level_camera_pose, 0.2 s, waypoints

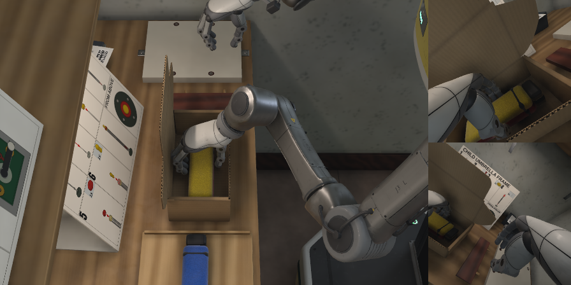R 13 1066 1175, 0 100 0, -100 0 0, 32, tips 15 27 134, 25 75 135, 7 75 135, -11 75 131. L -39 1221 947, 0 100 0, 100 0 0, 60, tips 12 -13 134, 26 -89 136, 7 -88 136, -11 -89 132. Base. Camera 1993, -1 77 63, 100 1 0
R503766544500600500400500500032t500500500i500500500m500500500r500500500 L490805487500600500600500500060t500500500i500500500m500500500r500500500 B500500500

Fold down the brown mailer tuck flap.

R503766544500600496400500500032r500501500 L490801487500600500600500500061m500497500
